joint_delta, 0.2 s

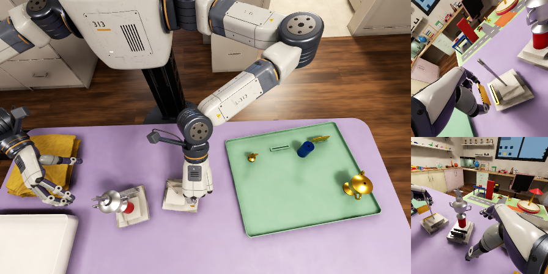R joints 78 61 -81 117 -114 33 -117, 553 -111 161, 5 61 -79, 96 19 21, 96, tips 15 -12 123, 21 106 124, 4 106 125, -13 107 122, -28 104 102. L joints 101 55 -108 112 59 -61 65, 573 222 99, -1 1 -100, -100 5 1, 36, tips 15 -13 124, 15 -82 125, 6 -45 63, -10 -42 56, -22 -41 51. Torso joints 596. Base. Camera 702 288 700, -44 -5 -89, 0 100 -6

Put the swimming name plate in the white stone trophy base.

R500500500501500500501500i500500500 L482486479482483551489485t501478496i502522496m500500500r500500500l501501500
